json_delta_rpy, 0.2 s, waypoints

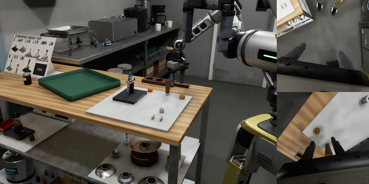R 33 -572 956, -1 0 -100, 99 11 -1, 54. L 404 8 1301, 0 0 -100, 0 100 0, 110. Base. Camera 811 452 1406, -43 -82 -37, -88 47 0

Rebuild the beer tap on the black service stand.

{"right": {"position": {"x": -26.5, "y": 14.0, "z": -30.0}, "rotation": {"roll": 0.1, "pitch": 0.0, "yaw": 0.0}}, "left": {"position": {"x": 0.0, "y": 0.1, "z": -0.2}}, "base": {"forward": 0.2, "left": 0.2, "turn_left": 0.1}}
